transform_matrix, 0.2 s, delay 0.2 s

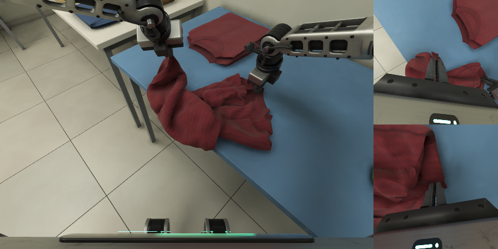R 565 -262 818, 15 -15 -98, 67 -71 21, 5. L 592 58 949, 54 -9 -83, 0 -99 11, 4. Base. Head 0 56. Camera 110 1 1262, 56 0 -83, 0 -100 0
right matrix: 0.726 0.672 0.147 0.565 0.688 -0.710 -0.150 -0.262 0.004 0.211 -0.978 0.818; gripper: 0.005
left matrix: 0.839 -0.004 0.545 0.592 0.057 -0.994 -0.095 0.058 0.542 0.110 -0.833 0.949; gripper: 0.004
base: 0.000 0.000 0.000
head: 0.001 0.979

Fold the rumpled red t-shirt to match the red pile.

right matrix: 0.726 0.673 0.145 0.564 0.688 -0.710 -0.151 -0.262 0.002 0.209 -0.978 0.815; gripper: 0.008
left matrix: 0.827 -0.011 0.562 0.619 0.020 -0.999 -0.050 0.061 0.561 0.052 -0.826 0.893; gripper: 0.000
